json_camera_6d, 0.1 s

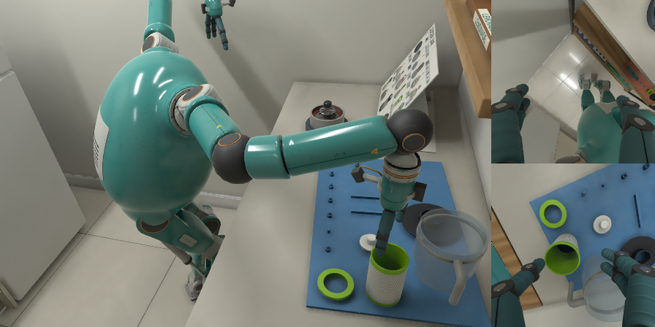R 279 132 769, 8 79 61, 50 -56 66, 84, tips 0 -51 145, 12 50 147, -12 50 147. L -100 -451 1424, 10 79 60, 40 52 -75, 126, tips 0 75 145, 12 -74 147, -12 -74 147. Base. Camera 767, -9 -79 -60
{"right": {"position": [0.279, 0.132, 0.769], "rotation": [-0.863, -0.251, 0.438, 0.498, -0.562, 0.661], "gripper": 0.084, "thumb": [0.000, -0.051, 0.145], "index": [0.012, 0.050, 0.147], "middle": [-0.012, 0.050, 0.147]}, "left": {"position": [-0.100, -0.451, 1.424], "rotation": [0.912, -0.312, 0.267, 0.399, 0.522, -0.754], "gripper": 0.126, "thumb": [0.000, 0.075, 0.145], "index": [0.012, -0.074, 0.147], "middle": [-0.012, -0.074, 0.147]}, "base": [0.000, 0.000, 0.000]}

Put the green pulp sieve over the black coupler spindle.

{"right": {"position": [0.282, 0.159, 0.758], "rotation": [-0.863, -0.244, 0.442, 0.498, -0.556, 0.665], "gripper": 0.084, "thumb": [0.000, -0.051, 0.145], "index": [0.012, 0.050, 0.147], "middle": [-0.012, 0.050, 0.147]}, "left": {"position": [-0.100, -0.451, 1.424], "rotation": [0.912, -0.312, 0.267, 0.399, 0.522, -0.754], "gripper": 0.126, "thumb": [0.000, 0.075, 0.145], "index": [0.012, -0.074, 0.147], "middle": [-0.012, -0.074, 0.147]}, "base": [0.000, 0.000, 0.000]}
